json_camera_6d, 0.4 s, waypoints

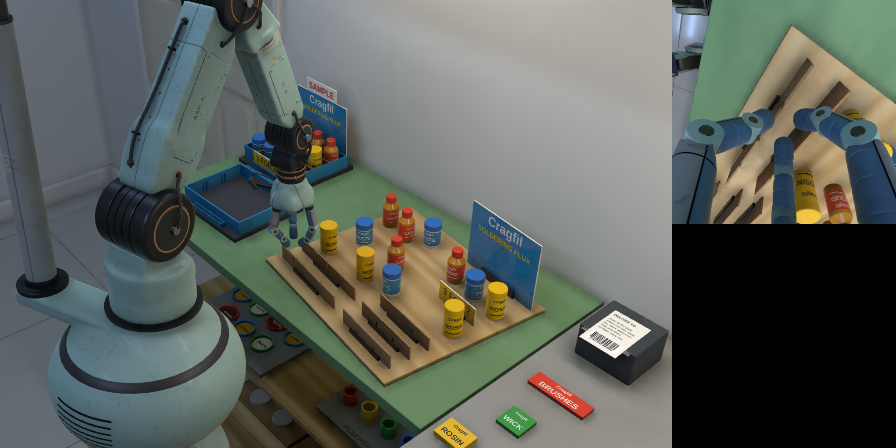R -89 30 1718, 1 83 56, 82 -32 47, 20, tips 0 -18 147, 16 9 147, -16 9 147. Base. Camera 1064, 0 -83 -55
{"arm": {"position": [-0.089, 0.030, 1.718], "rotation": [-0.575, -0.452, 0.682, 0.818, -0.324, 0.475], "gripper": 0.020, "thumb": [0.000, -0.018, 0.147], "index": [0.016, 0.009, 0.147], "middle": [-0.016, 0.009, 0.147]}, "base": [0.000, 0.000, 0.000]}

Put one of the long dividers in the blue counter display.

{"arm": {"position": [-0.090, 0.039, 1.727], "rotation": [-0.532, -0.472, 0.703, 0.847, -0.302, 0.438], "gripper": 0.020, "thumb": [0.000, -0.018, 0.147], "index": [0.016, 0.009, 0.147], "middle": [-0.016, 0.009, 0.147]}, "base": [0.001, 0.001, 0.000]}
